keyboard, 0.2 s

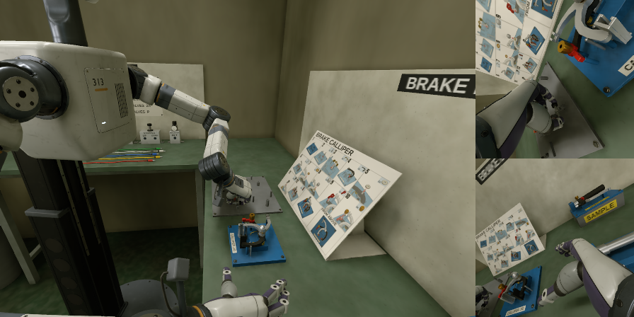R 41 390 308, 25 36 90, 96 0 -27, 96, tips 15 -12 123, 21 106 124, 4 106 125, -13 107 122, -28 104 102. L 6 446 668, -17 86 48, -98 -12 -12, 16, tips 15 -26 124, 15 -70 125, 6 -44 67, -10 -41 59, -21 -41 54. Base. Camera 474, 1 37 93, 100 -2 0

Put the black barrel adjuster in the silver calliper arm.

L> d13 r17 s16 x15 thumb 0 1 0 ring 0 -1 0
